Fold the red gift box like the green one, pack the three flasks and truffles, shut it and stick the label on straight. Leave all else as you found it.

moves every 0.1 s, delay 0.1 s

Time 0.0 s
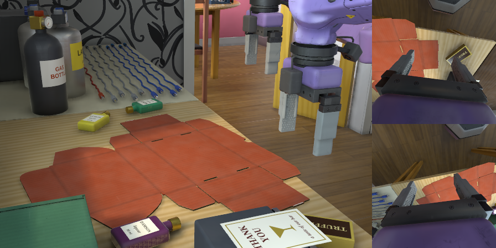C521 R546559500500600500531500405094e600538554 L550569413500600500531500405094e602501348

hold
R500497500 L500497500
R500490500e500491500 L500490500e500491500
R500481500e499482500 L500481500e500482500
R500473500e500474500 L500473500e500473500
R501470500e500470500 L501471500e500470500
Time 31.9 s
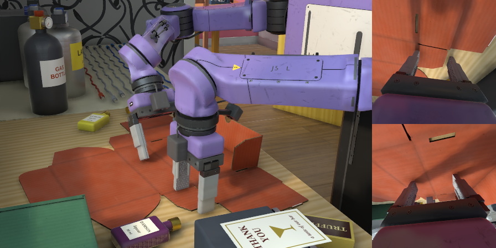C521 R491594453526586456585500552089e494539558 L504596411497600504552505414071e586536387

L493502507
L495499504
L495494504
L495489504
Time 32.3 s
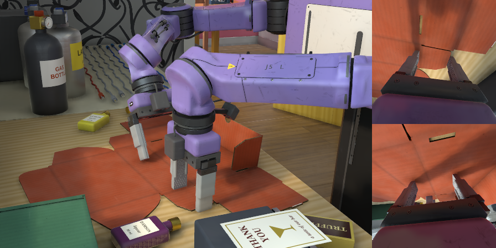C521 R491594453526586457585500552089e494539558 L504596412498600503552504415072e585535388

L495484505
L494481507e497493502
L493482508
L497492501
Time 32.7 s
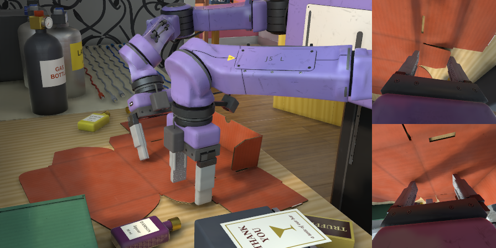C521 R491594453526586457585500552089e494539558 L503591413498600503552504415072e584533389

L502506493
L505520489
L504526489
L501522495
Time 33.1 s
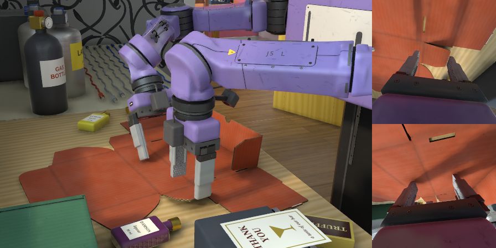C521 R491594453526586456585500552089e494539558 L504592412497600504552505414070e586534387

L498513500e501509500
L496506504
L495500505
L495494506501500500500
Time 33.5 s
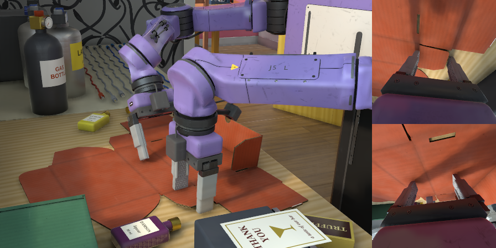C521 R491594453526586456585500552089e494539558 L504596411497600504551505414071e586536387

L495487505502500501500
L494477507504500502500
L491470512507500504500
L487467518510500505500e500493500
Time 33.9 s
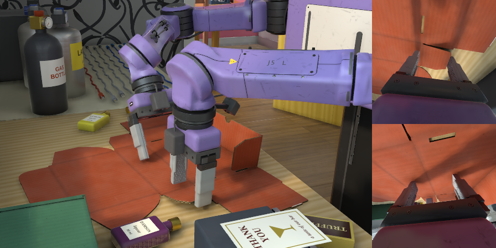C521 R491594453526586456585500552089e494539558 L503592413496600506552507415071e586533388

L484467523512500507479
L483474526515500508500
L481483528517500510500
L479494530517500510500
